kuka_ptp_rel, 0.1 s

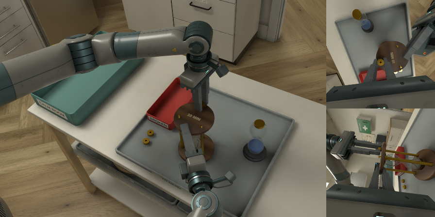R joints 16 1 -28 85 -91 41 12, 611 166 183, 36 93 0, 0 0 -100, 10. L joints 65 28 -62 78 -115 100 152, 703 205 206, 0 0 -100, -95 -33 0, 23. Torso joints 858. Base. Camera 309 -376 1015, 27 60 -76, 84 -52 -11

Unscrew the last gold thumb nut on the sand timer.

R: GRIP(0.0)
L: GRIP(16.3)
